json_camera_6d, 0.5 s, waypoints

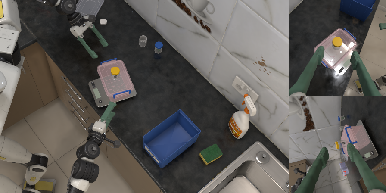R -150 60 1620, 32 -66 68, -13 68 72, 48. L -215 -223 1699, 53 69 49, -52 72 -45, 68. Camera 1646, 6 -50 -86
{"right": {"position": [-0.150, 0.060, 1.620], "rotation": [0.939, 0.318, -0.128, -0.133, 0.680, 0.721], "gripper": 0.048}, "left": {"position": [-0.215, -0.223, 1.699], "rotation": [0.669, 0.019, -0.743, -0.524, 0.721, -0.453], "gripper": 0.068}}

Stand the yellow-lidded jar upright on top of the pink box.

{"done": true}
